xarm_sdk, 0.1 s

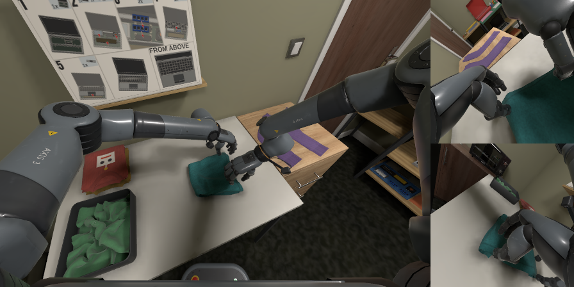R 442 -89 65, -3 15 -99, -22 96 16, 34, tips 17 21 123, 26 72 125, 6 72 124, -15 73 121. L 588 -46 58, -2 6 -100, -31 95 6, 34, tips 16 -22 123, 26 -72 125, 6 -72 125, -15 -72 121. Base. Head 0 49. Camera 129 0 639, 66 0 -75, 0 -100 0
right.set_servo_cartesian([442.3, -89.1, 65.0, 171.0, 0.5, -167.0])
right.set_gripper_position(302)
right.move_thumb(17.0, 21.4, 123.4)
right.move_index(25.8, 71.7, 124.7)
right.move_middle(5.6, 72.2, 124.5)
right.move_ring(-14.9, 72.9, 120.6)
left.set_servo_cartesian([587.7, -45.7, 57.8, 176.3, 0.1, -161.7])
left.set_gripper_position(299)
left.move_thumb(16.3, -21.7, 123.2)
left.move_index(25.8, -71.5, 124.9)
left.move_middle(5.6, -72.3, 124.8)
left.move_ring(-14.8, -72.2, 121.3)
base.move(0.0, 0.0, 0.0)
head.move(0.0, 48.7)

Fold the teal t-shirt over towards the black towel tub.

right.set_servo_cartesian([443.9, -88.1, 61.5, 171.0, 0.9, -165.3])
right.move_thumb(17.0, 21.1, 123.4)
right.move_index(26.0, 71.1, 124.7)
right.move_middle(5.6, 73.0, 124.6)
right.move_ring(-15.1, 72.8, 120.6)
left.set_servo_cartesian([587.9, -46.3, 56.7, 176.3, 0.1, -161.7])
left.set_gripper_position(302)
left.move_thumb(16.3, -21.3, 123.3)
left.move_index(25.5, -71.6, 124.7)
left.move_middle(5.6, -72.3, 124.5)
left.move_ring(-15.1, -72.1, 121.3)
